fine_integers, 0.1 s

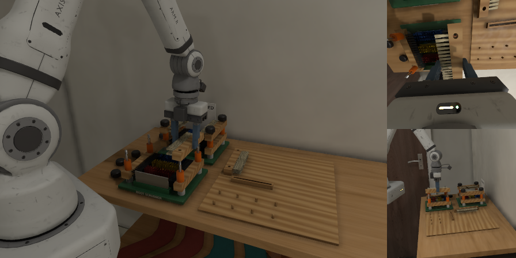R 474 39 148, -5 3 -100, 35 -94 -4, 51. Camera -41 -498 491, 66 65 -38, 69 -72 -2
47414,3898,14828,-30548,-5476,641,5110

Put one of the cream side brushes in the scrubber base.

47421,3852,14415,-30553,-5468,637,4123
